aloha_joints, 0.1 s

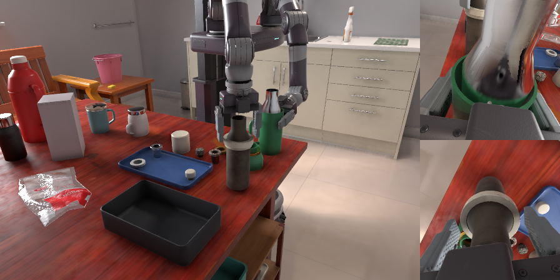R joints 45 62 14 63 0 42 -10, 418 -549 913, -1 1 -100, -58 -82 0, 94. L joints -43 84 27 54 -49 -68 11, 360 -299 862, 3 -98 -22, -100 -3 0, 87. Torso joints 815. Base. Camera 894 -1172 1252, -62 66 -41, 74 67 -3
[-0.744, 1.464, 0.478, 0.944, -0.851, -1.180, 0.198, 0.92, 0.788, 1.077, 0.245, 1.097, 0.001, 0.730, -0.174, 1.00, 0.815, 0.000, 0.000, 0.000]

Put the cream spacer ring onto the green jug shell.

[-0.745, 1.467, 0.476, 0.942, -0.852, -1.179, 0.200, 0.78, 0.787, 1.098, 0.250, 1.086, 0.001, 0.708, -0.174, 1.00, 0.815, 0.000, 0.000, 0.000]
